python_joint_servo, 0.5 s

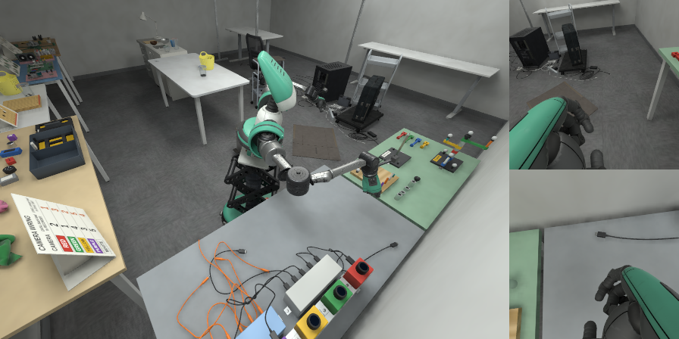R joints 101 65 -84 95 -100 76 -63, 602 -298 984, 28 61 -74, 30 -79 -54, 17, tips 17 25 107, 17 70 108, 6 44 74, -10 40 66, -21 39 60. L joints 60 117 -55 131 -121 54 -69, 440 470 990, 44 -20 -88, -42 -91 0, 14, tips 17 -27 107, 17 -68 108, 6 -43 74, -10 -40 66, -21 -39 59. Torso joints 213. Base. Camera 100 -1097 1748, -8 73 -68, 99 14 2
right.servo_j([1.764, 1.133, -1.469, 1.657, -1.744, 1.333, -1.105])
right.gripper.move(0.017)
right.move_thumb(0.017, 0.025, 0.107)
right.move_index(0.017, 0.070, 0.108)
right.move_middle(0.006, 0.044, 0.074)
right.move_ring(-0.010, 0.040, 0.066)
right.move_little(-0.021, 0.039, 0.060)
left.servo_j([1.052, 2.035, -0.956, 2.281, -2.109, 0.951, -1.202])
left.gripper.move(0.014)
left.move_thumb(0.017, -0.027, 0.107)
left.move_index(0.017, -0.068, 0.108)
left.move_middle(0.006, -0.043, 0.074)
left.move_ring(-0.010, -0.040, 0.066)
left.move_little(-0.021, -0.039, 0.059)
torso.move(0.213)
base.move(0.000, 0.000, 0.000)

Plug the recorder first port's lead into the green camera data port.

right.servo_j([1.702, 1.080, -1.596, 1.410, -1.951, 1.085, -1.303])
right.move_index(0.017, 0.069, 0.108)
right.move_little(-0.022, 0.039, 0.059)
left.servo_j([1.054, 2.038, -0.952, 2.282, -2.104, 0.952, -1.205])
left.gripper.move(0.013)
torso.move(0.212)
base.move(0.000, 0.000, 0.001)
